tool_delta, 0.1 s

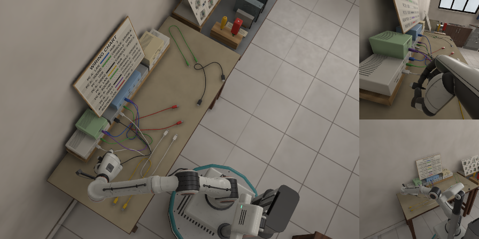R -295 1914 437, -34 89 30, 60 -4 80, 5, tips 25 47 154, 25 83 156, 9 64 89, -14 61 79, -31 60 72. Base. Camera 1973, 5 94 33, 100 -6 0

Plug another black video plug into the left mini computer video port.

R503501501500500500495t501506498i501494497m500500500r500500500l500500500 B500500500
